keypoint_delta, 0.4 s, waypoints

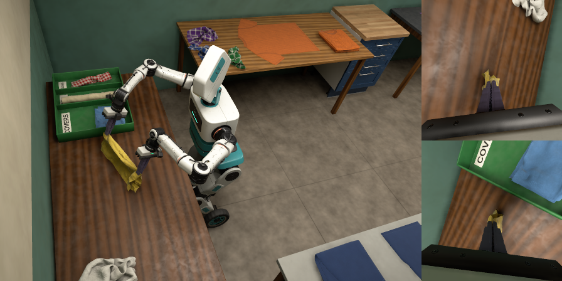R -415 1473 1304, -32 91 -27, 70 42 58, 2. L -197 1470 1042, -33 90 -27, -70 -43 -58, 2. Base. Camera 1606, 9 74 66, 99 -12 0

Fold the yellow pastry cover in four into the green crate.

R528528524504502503498498498 L528528523505502503499498498 B500500500
